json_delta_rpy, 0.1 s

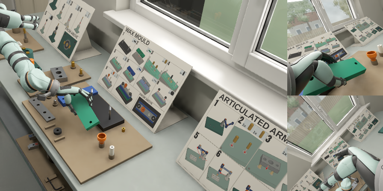R 352 100 501, 20 96 -18, 88 -26 -40, 81, tips 13 -10 103, 18 89 104, 3 90 105. L 521 180 87, 43 -35 -83, -90 -15 -40, 50, tips 13 -8 105, 18 -70 105, 4 -70 105. Camera 419 -736 827, 28 76 -59, 95 -29 9

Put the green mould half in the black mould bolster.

{"left": {"position": {"x": -1.5, "y": -2.3, "z": 6.2}, "rotation": {"roll": 3.8, "pitch": 0.9, "yaw": -0.4}, "grip": 0.44}}
